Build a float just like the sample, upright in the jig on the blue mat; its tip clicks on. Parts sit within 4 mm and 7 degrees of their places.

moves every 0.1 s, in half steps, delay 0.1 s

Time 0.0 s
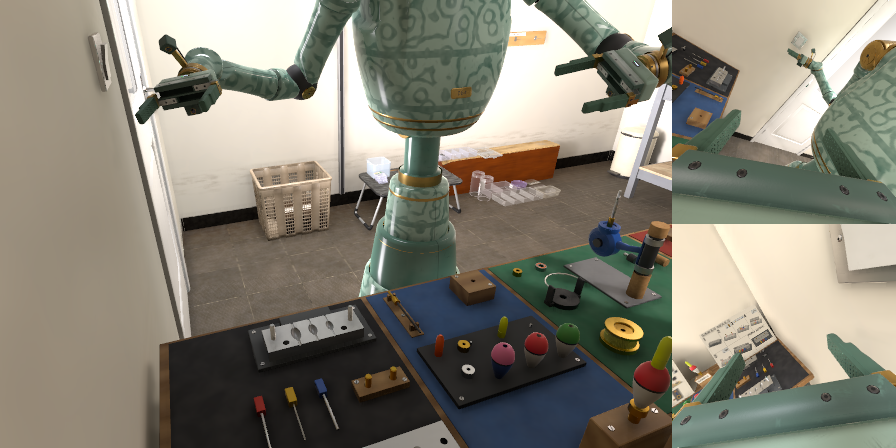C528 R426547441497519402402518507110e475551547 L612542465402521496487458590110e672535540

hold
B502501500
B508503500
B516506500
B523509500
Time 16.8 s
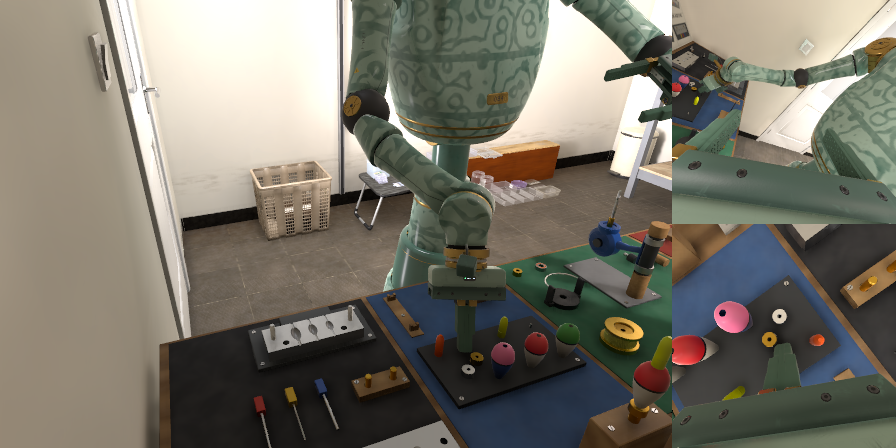C528 R550626378498590456400500504000e513551459 L628542448402521496487458590110e688535523

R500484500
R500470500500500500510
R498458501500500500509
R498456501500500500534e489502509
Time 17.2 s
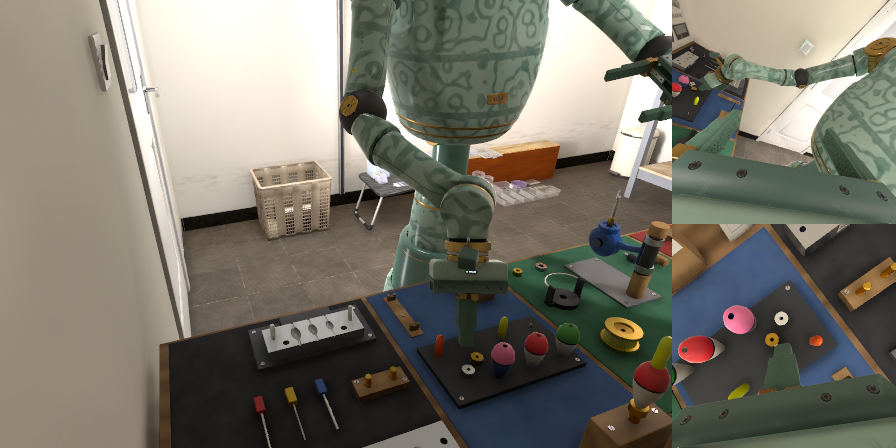C528 R550622378498590456400500504010e511551460 L628542448402521496487458590110e688535523

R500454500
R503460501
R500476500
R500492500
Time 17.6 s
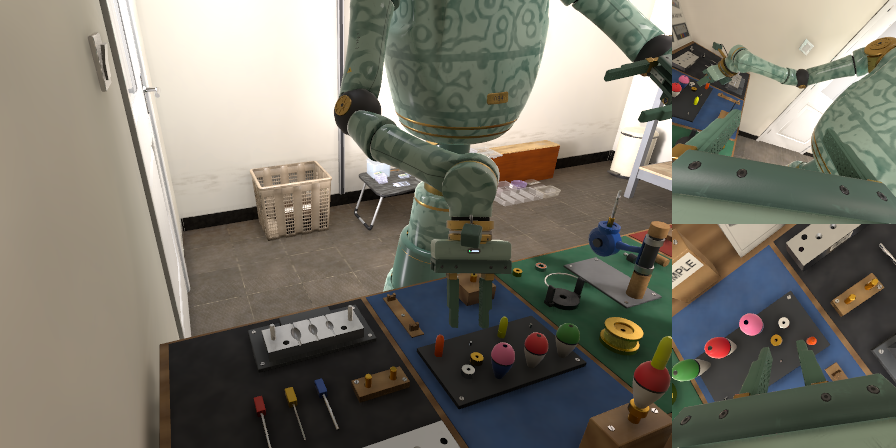C528 R550613378498589455400500504034e509552461 L628542448402521496487458590110e688535523

R500498500
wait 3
R503504497500496500500
R506510493498492501495
R511518486497486499500
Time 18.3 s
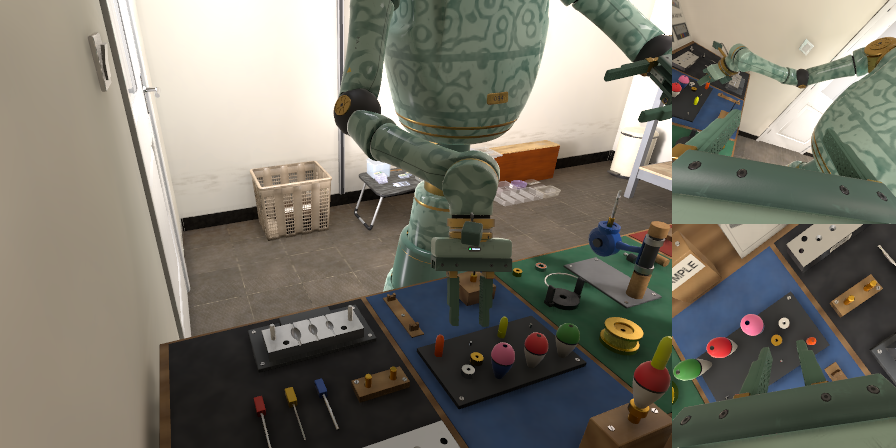C528 R550613378498590456400500503034e509551461 L628542448402521496487458590110e688535523

R516526482497480499500
R514538478497482499500
R509546481498490501500
R505538487
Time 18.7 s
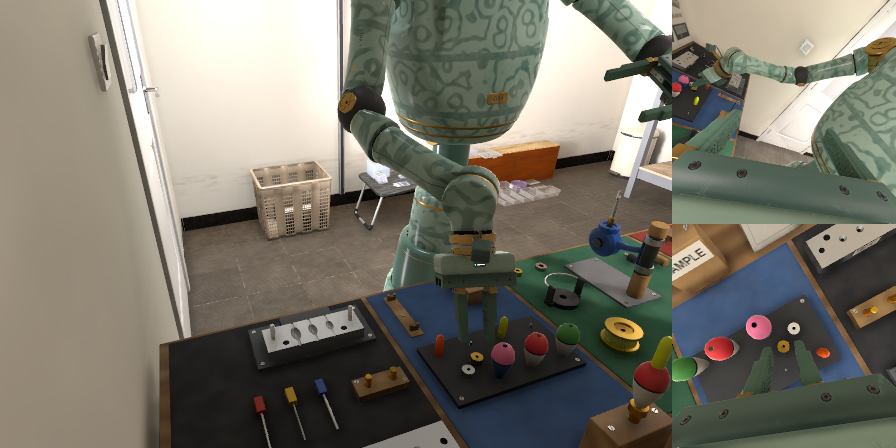C528 R553619374504589454400500492029e511550457 L628542448402521496487458590110e688535523

R501526493
R499514498
R498508501
hold
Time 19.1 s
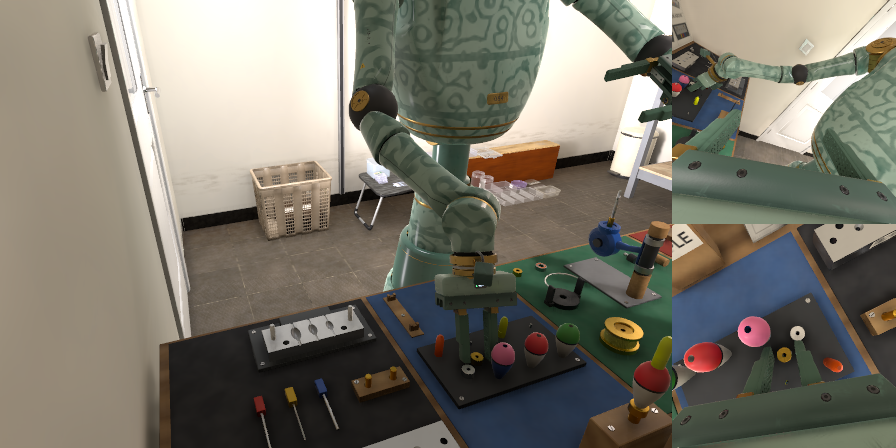C528 R553625372504589454400499490029e516549455 L628542448402521496487458590110e688535523

hold
hold
R500498500500500500471
hold
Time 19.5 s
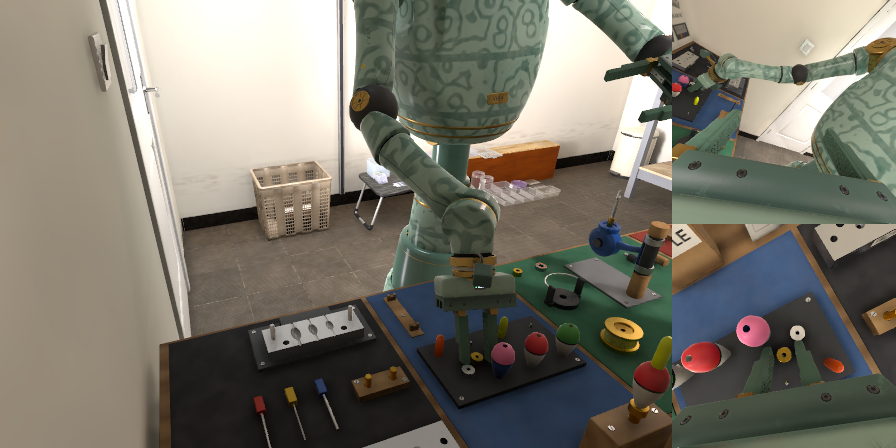C528 R553626372504589454400499490029e516549455 L628542448402521496487458590110e688535523

hold
R501500502
hold
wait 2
R498480501500498500500
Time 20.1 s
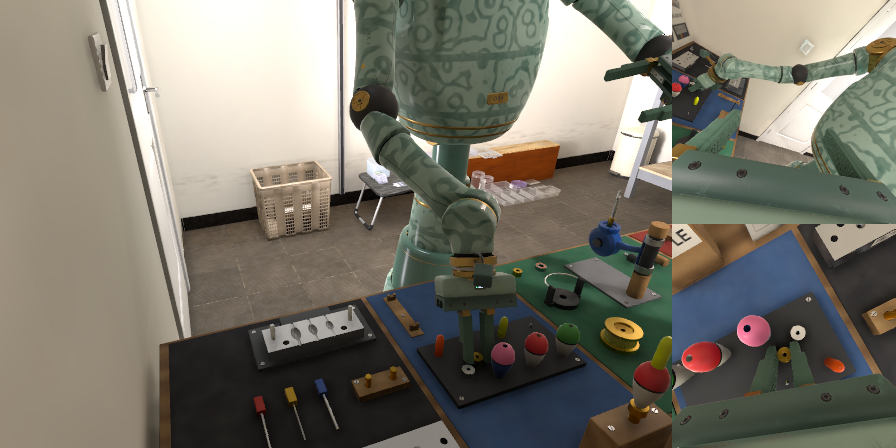C528 R553626372504589454400499490018e516549455 L628542448402521496487458590110e688535523

R499458503
R502430504500496500500
R503406507500494500500
R505392515500490500500
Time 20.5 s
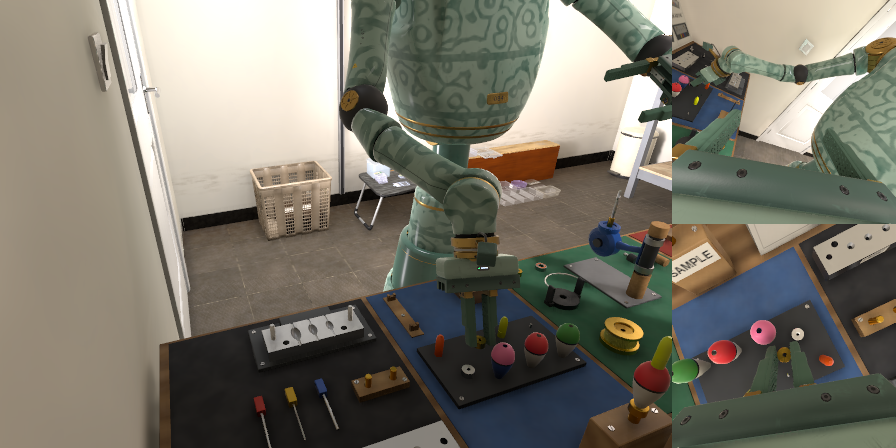C528 R553615373505589454401499488018e511549456 L628542448402521496487458590110e688535523

R507388525500488500500e458498510
R512394541502484499500e464498512
R514400555502480499500e465498514
R519412571501476502500
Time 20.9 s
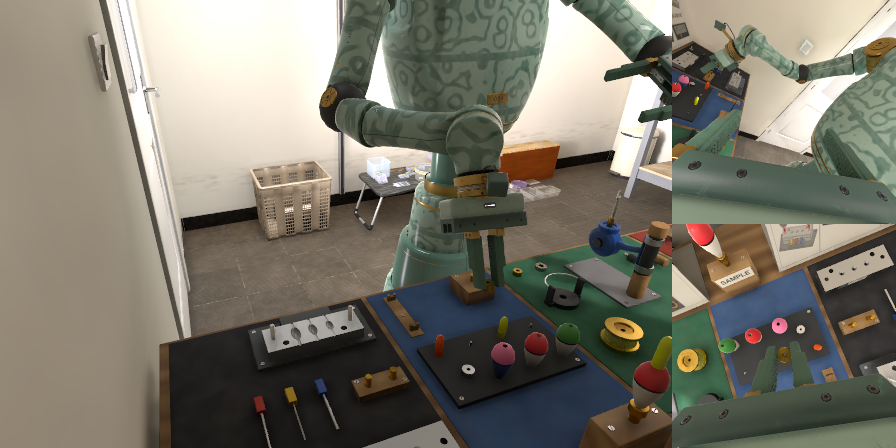C528 R555593379510588454402500478018e502548459 L628542448402521496487458590110e688535523

R522426584501472502500
R523440595503468501500
R524452601503468501500
R524466603502468499500e470500527
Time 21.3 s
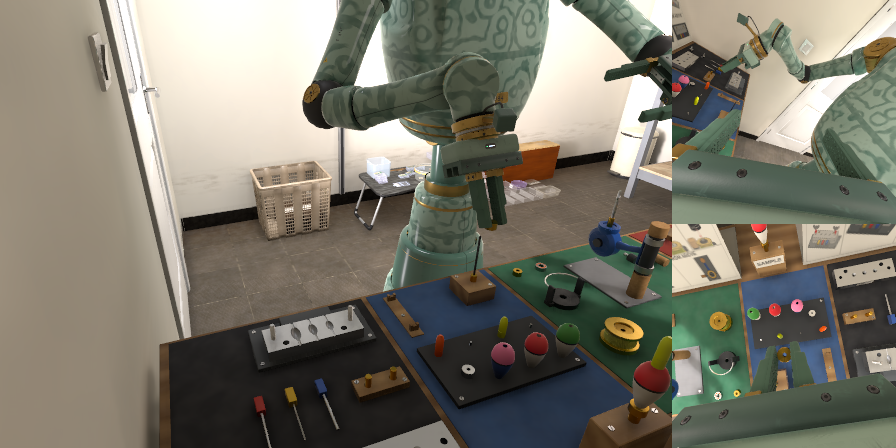C528 R559578397518588457409499459018e494548463 L628542448402521496487458590110e688535523

R524482597502470499500e476504529
R519510577502478499500e483506530
R512536552503486501500e489508529
R506550528e493510529
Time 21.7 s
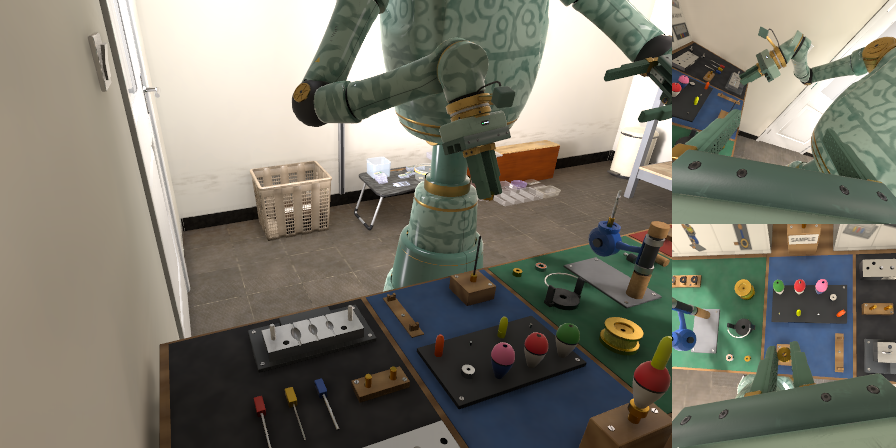C528 R563577415526589461418499443018e488548469 L628542448402521496487458590110e688535523

R502552514
R502552510
R501548508
R501544508
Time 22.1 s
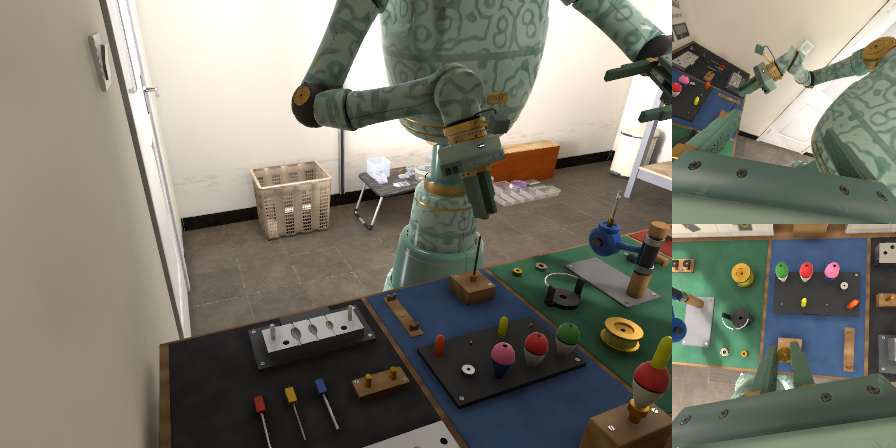C528 R564587418526589462419499442018e487550474 L628542448402521496487458590110e688535523

R501536506
R500522504
hold
R500500500
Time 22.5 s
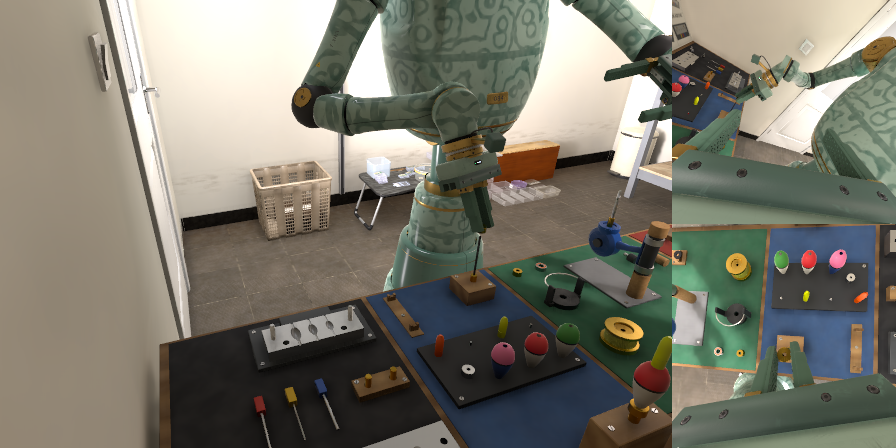C528 R564594419526589462419499442018e487551476 L628542448402521496487458590110e688535523

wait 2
R499502498499500498500
R498506496498500496500
R498510496
R499510498
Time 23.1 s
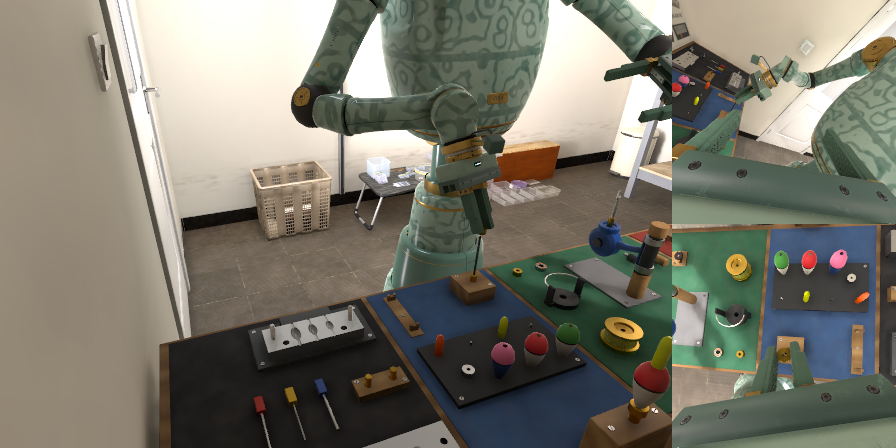C528 R564595418527588462419500442018e487551476 L628542448402521496487458590110e688535523

R501510502
R501508502
Re504506505
hold
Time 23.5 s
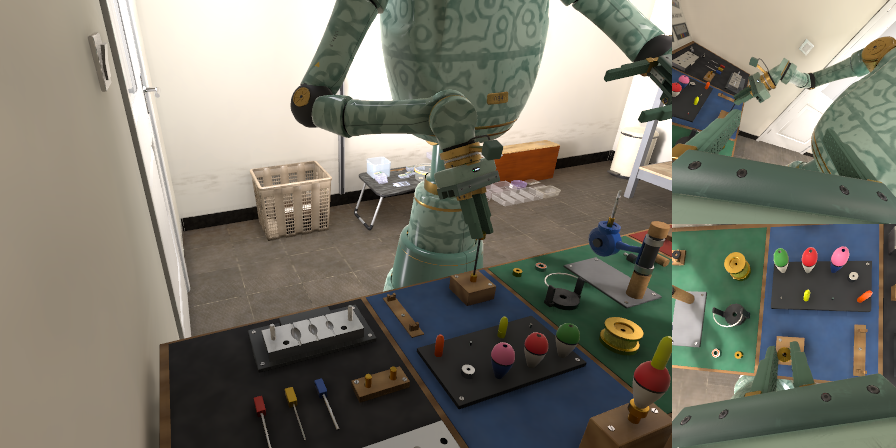C528 R564597418528588462419500442018e487551477 L628542448402521496487458590110e688535523

hold
R500500500
R500512500
R500526500
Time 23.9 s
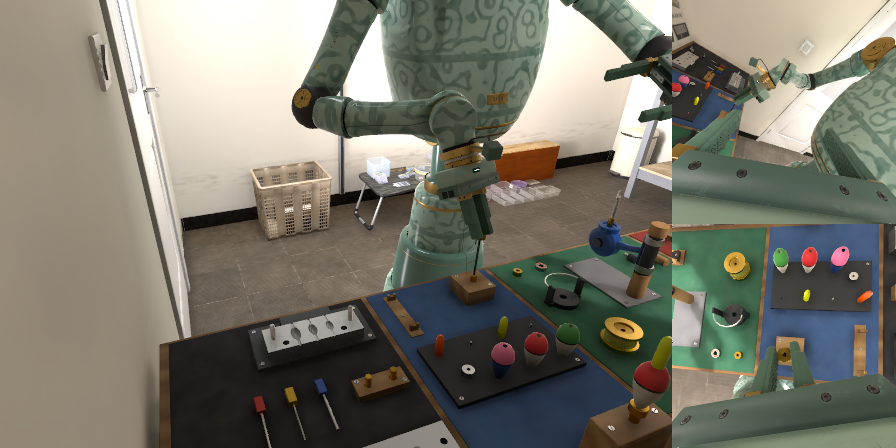C528 R564597418527588462419500442018e487551477 L628542448402521496487458590110e688535523

R500542500
R498554501
R498558501
R500556500
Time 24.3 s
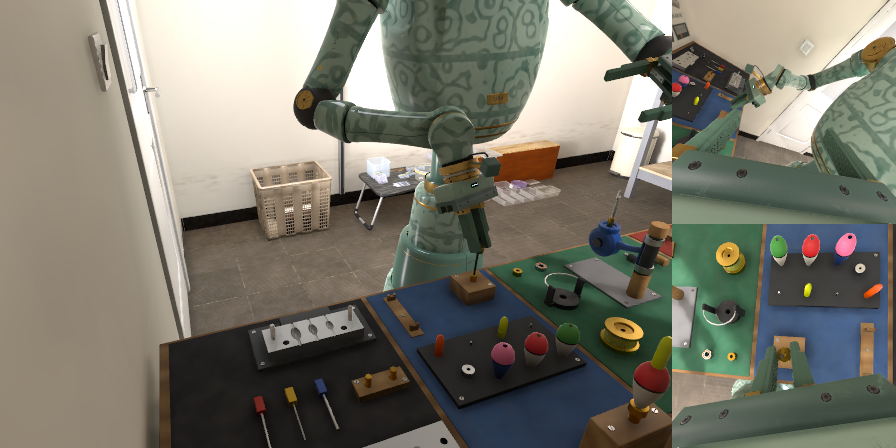C528 R565605418527588462419500442018e488552478 L628542448402521496487458590110e688535523

R500548500e513508509
R500536500e513508509
R498520496
R500510500500500500518
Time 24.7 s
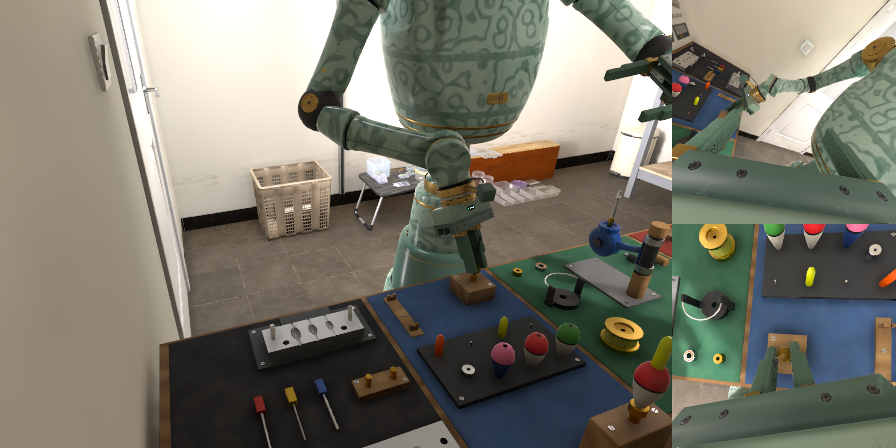C528 R565615418528588462419500442018e490554480 L628542448402521496487458590110e688535523

hold
hold
hold
hold
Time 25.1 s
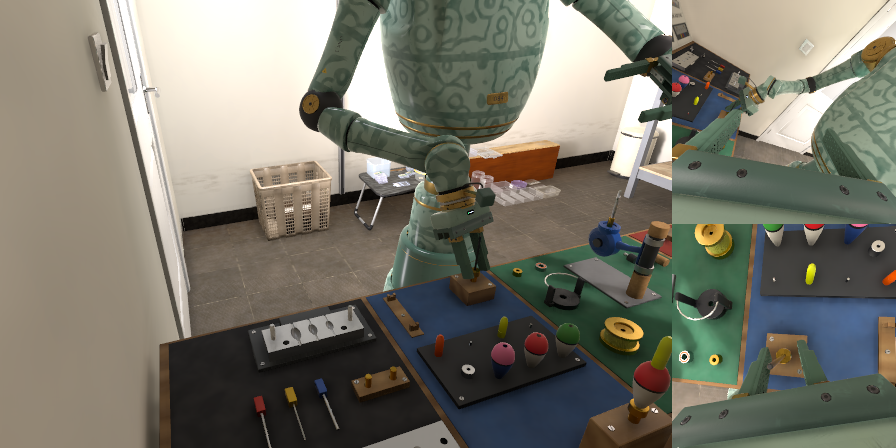C528 R565617418527588462419500442036e491554480 L628542448402521496487458590110e688535523

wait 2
R499482503
R498462505500500500503
R496432506
R496412502500500500503e483488492
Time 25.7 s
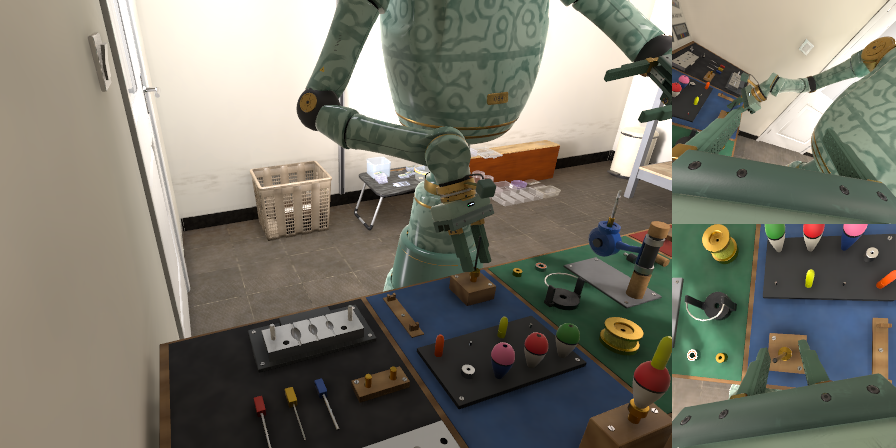C528 R564612419528588462419500442039e489553480 L628542448402521496487458590110e688535523

R500404480500502500500e495490478
R504410456500504500503e511492460
R512440424500506500500e531494447
R517472402500506500500e548496441
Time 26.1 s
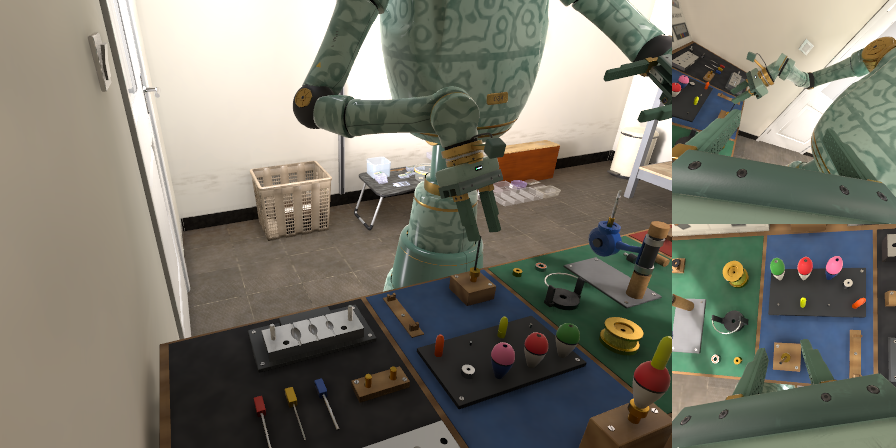C528 R564593413527588461418500443045e488551475 L628542448402521496487458590110e688535523

R521502396500506500500
R520518399497506499503
R520530403497506499500
R517538411497506499500
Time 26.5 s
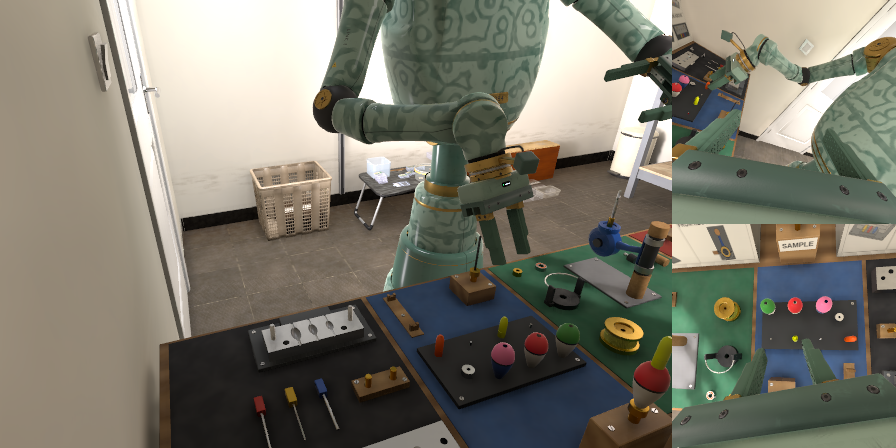C528 R569594392525588460415500447048e499550463 L628542448402521496487458590110e688535523

R516544418497506499500
R513548426497504499500
R511540442497504499500
R507530462
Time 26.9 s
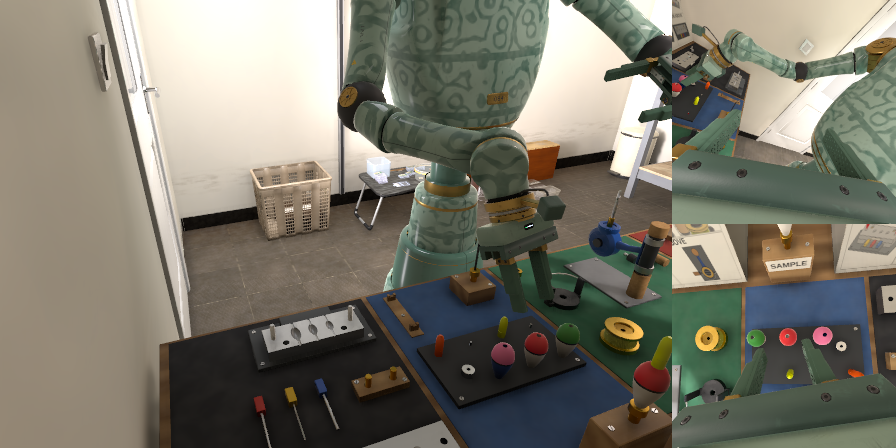C528 R572603375524588459414501450048e511547454 L628542448402521496487458590110e688535523

R503516481
hold
hold
hold
